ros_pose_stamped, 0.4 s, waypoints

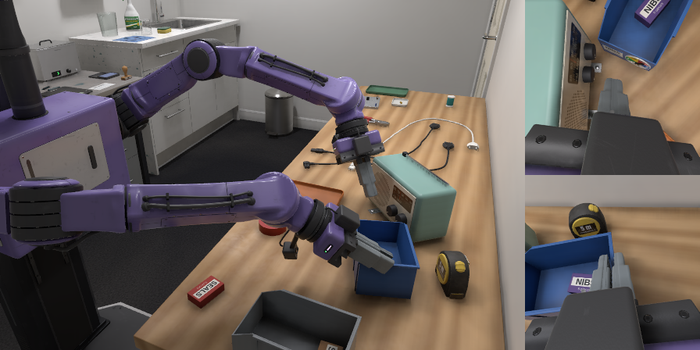R 797 37 81, 83 25 -50, 29 -96 0, 7. L 732 245 88, 45 -36 -82, -81 -55 -20, 0. Camera 841 -512 520, -38 80 -47, 90 43 -1
right_pose: {position: {x: 0.7967, y: 0.0368, z: 0.0805}, orientation: {x: -0.858, y: -0.127, z: -0.493, w: 0.073}}
right_gripper: {position: 0.0065}
left_pose: {position: {x: 0.7320, y: 0.2454, z: 0.0881}, orientation: {x: 0.828, y: -0.473, z: 0.297, w: 0.049}}
left_gripper: {position: 0.0000}

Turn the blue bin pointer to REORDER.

right_pose: {position: {x: 0.7902, y: 0.0343, z: 0.0989}, orientation: {x: -0.858, y: -0.127, z: -0.493, w: 0.072}}
right_gripper: {position: 0.0441}
left_pose: {position: {x: 0.7188, y: 0.2567, z: 0.1627}, orientation: {x: 0.828, y: -0.472, z: 0.297, w: 0.049}}
left_gripper: {position: 0.0400}
